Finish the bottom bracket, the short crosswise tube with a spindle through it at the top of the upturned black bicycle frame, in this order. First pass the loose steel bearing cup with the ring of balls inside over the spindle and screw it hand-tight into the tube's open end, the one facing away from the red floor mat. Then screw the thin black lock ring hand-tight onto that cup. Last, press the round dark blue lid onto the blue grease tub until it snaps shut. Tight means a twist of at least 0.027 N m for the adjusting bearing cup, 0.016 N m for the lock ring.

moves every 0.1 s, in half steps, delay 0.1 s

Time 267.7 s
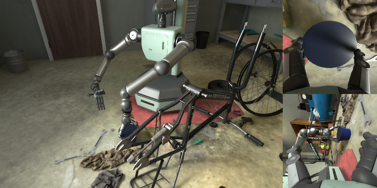C531 R414695549547504412482598495126t500410635i523588637m500589637r477589637e417638667 L471722490500600500429500430126t500577644i523425646m500422645r477424646e529609513

L500504500
L500506502
L502504502
L502502500
hold
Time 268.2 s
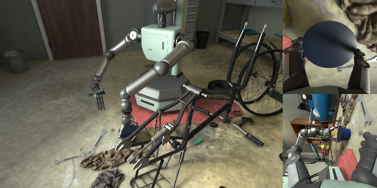C531 R414695549547504412482598495126t500410635i523588637m500589637r477589637e417638667 L471724490500600500429500430126t500577644i523425646m500422645r477424646e529611513

hold
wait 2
L502504500
L502510500
L502512502
L502516502
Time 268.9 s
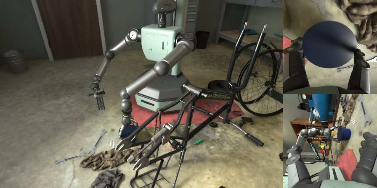C531 R414695549547504412482598495126t500410635i523588637m500589637r477589637e417638667 L471724489500600500429500430126t500577644i523424646m500421644r477424645e529611514

L502520502
L504524502t500467508i500520506m500523508r500519506
L504524502
L504526504
hold
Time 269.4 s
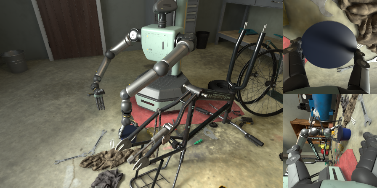C531 R414695549547504412482598495126t500410635i523588637m500589637r477589637e417638667 L470724489500600500429500430126t500576644i523423645m500420644r477423645e528612515

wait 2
L506526504
L506530504
L506534504
L508536504
L508534506
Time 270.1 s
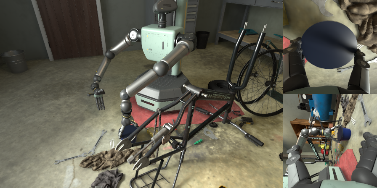C531 R414695549547504412482598495126t500410635i523588637m500589637r477589637e417638667 L470725489500600500429500430126t500576644i523423645m500420644r477423645e527613516

hold
hold
L506524504
L506514504
L506508504
L504502502
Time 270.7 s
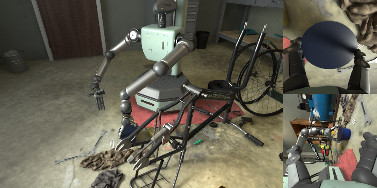C531 R414695549547504412482598495126t500410635i523588637m500589637r477589637e417638667 L470725489500600501429501430126t500577644i523424645m500420644r477423645e528612515

L504500502
L502498502
L502498500
Li500518505m500521506r500516505
hold
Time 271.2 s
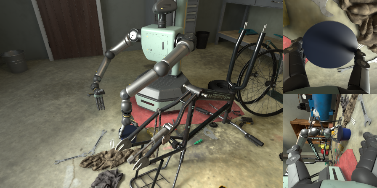C531 R414695549547504412482598495126t500410635i523588637m500589637r477589637e417638667 L471724489500600500429500430126t500578643i523425646m500422645r477425646e529611514

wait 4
L500500502
hold
hold
L500498500
L500496500
hold
L500494500
L500492500
L500492500t500464508i500516505m500519506
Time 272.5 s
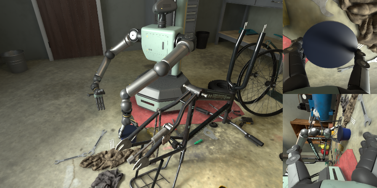C531 R414695549547504412482598495126t500410635i523588637m500589637r477589637e417638667 L471724490500600500429500430126t500578643i523425646m500422645r477425646e529611514

hold
L500494500
L500492500
L500492500
hold
